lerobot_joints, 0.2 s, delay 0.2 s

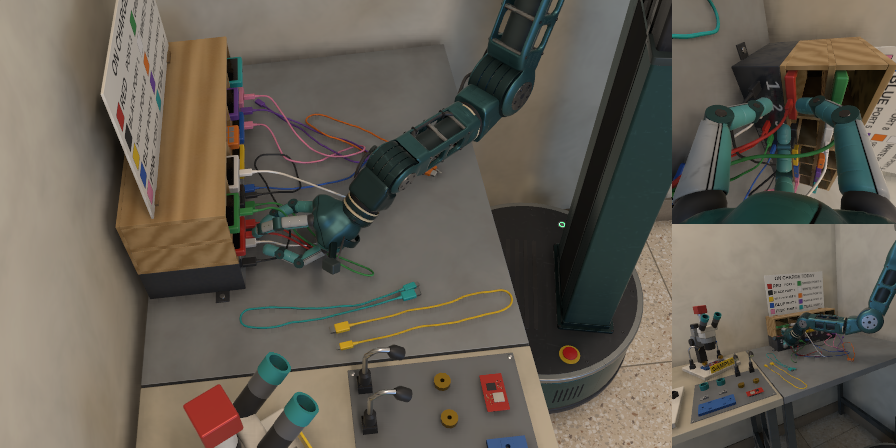R joints -51 15 83 -13 -55 68, 523 360 91, 96 9 -26, 27 -53 80, 33, tips 0 -25 153, 21 12 153, -21 12 152. Torso joints 654. Base. Camera 245 1081 1058, 14 -61 -78, -99 -14 -6
{"j1.pos": -51.4, "j2.pos": 14.8, "j3.pos": 83.0, "j4.pos": -12.6, "j5.pos": -55.4, "j6.pos": 68.4, "grip.pos": 22, "thumb_x.pos": 0.0, "thumb_y.pos": -24.7, "thumb_z.pos": 152.6, "index_x.pos": 21.4, "index_y.pos": 12.4, "index_z.pos": 152.6, "middle_x.pos": -21.5, "middle_y.pos": 12.4, "middle_z.pos": 152.2, "t1.pos": 654.0, "forward.pos": 0.0, "left.pos": 0.0, "turn_left.pos": 0.0}

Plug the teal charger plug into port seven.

{"j1.pos": -52.9, "j2.pos": 12.6, "j3.pos": 87.2, "j4.pos": -13.5, "j5.pos": -57.6, "j6.pos": 69.6, "grip.pos": 22, "thumb_x.pos": 0.0, "thumb_y.pos": -24.2, "thumb_z.pos": 152.4, "index_x.pos": 21.0, "index_y.pos": 12.3, "index_z.pos": 152.6, "middle_x.pos": -21.5, "middle_y.pos": 12.6, "middle_z.pos": 152.2, "t1.pos": 654.0, "forward.pos": 0.0, "left.pos": 0.0, "turn_left.pos": 0.0}
